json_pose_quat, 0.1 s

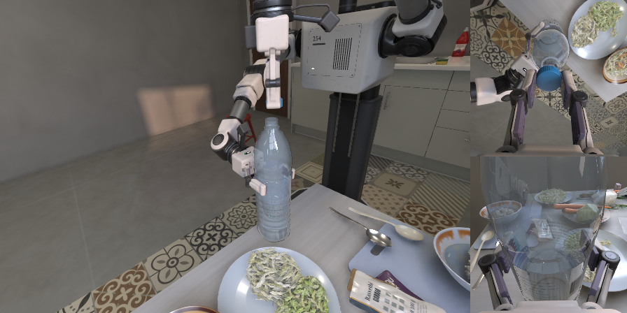R 675 219 175, 3 100 -9, 100 -3 0, 79. L 669 204 363, 0 0 -100, 75 67 0, 31. Camera 991 507 469, -51 -72 -46, -78 62 -9
{"right": {"position": [0.675, 0.219, 0.175], "rotation": [0.470, -0.531, -0.512, -0.486], "gripper": 0.079}, "left": {"position": [0.669, 0.204, 0.363], "rotation": [0.001, -0.409, -0.913, 0.001], "gripper": 0.031}}

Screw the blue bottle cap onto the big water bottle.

{"right": {"position": [0.674, 0.219, 0.174], "rotation": [0.470, -0.530, -0.512, -0.486], "gripper": 0.070}, "left": {"position": [0.673, 0.204, 0.362], "rotation": [-0.002, -0.400, -0.917, 0.001], "gripper": 0.000}}
